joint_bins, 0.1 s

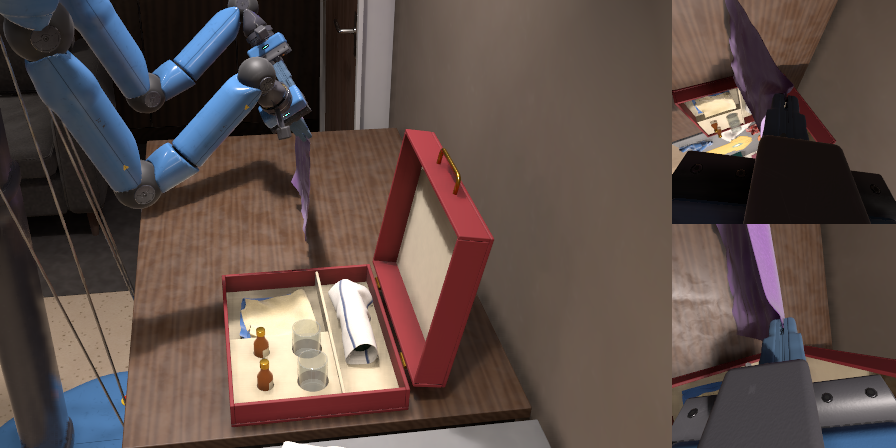R joints -18 16 116 14 -95 -73, 563 -4 345, 47 40 -79, 86 1 52, 2. L joints 23 17 111 41 -107 79, 563 265 344, 45 -50 -75, 86 1 51, 2. Torso joints 813. Base. Camera 344 -1690 1172, 15 83 -53, 99 -16 1

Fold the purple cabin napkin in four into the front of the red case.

129 128 128 129 128 128 0 127 128 128 128 128 128 12 128 128 128 128
